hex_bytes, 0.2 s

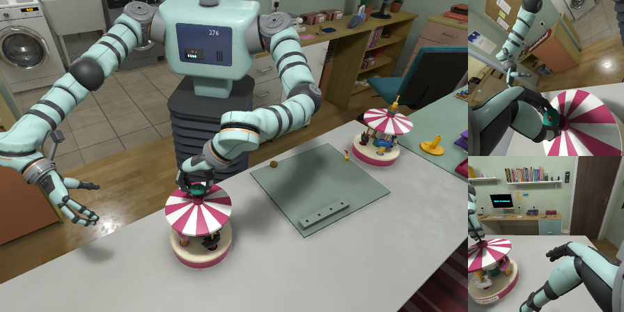R -313 511 420, 68 70 23, 30 2 -95, 81, tips 13 -10 103, 18 89 104, 3 90 105. L -75 488 448, 0 100 -6, 99 -1 -13, 27, tips 13 -18 105, 20 -58 105, 5 -58 106. Base. Camera 711, 2 65 76, 100 -2 0

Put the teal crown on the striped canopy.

8008008008008008000008008008008008008008008008008057FD89B800800800DA4800800800800800800800800800800800800
